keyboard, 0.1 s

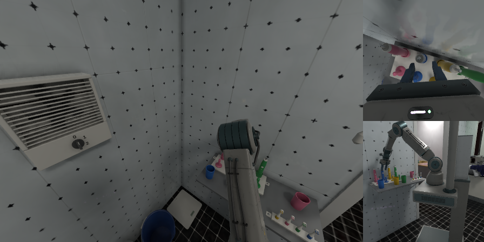R 391 586 618, 10 93 36, 96 0 -28, 45. Base. Camera 734, 0 48 87, 100 0 0

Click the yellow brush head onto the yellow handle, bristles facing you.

> d5 f1 s26 e2 x9
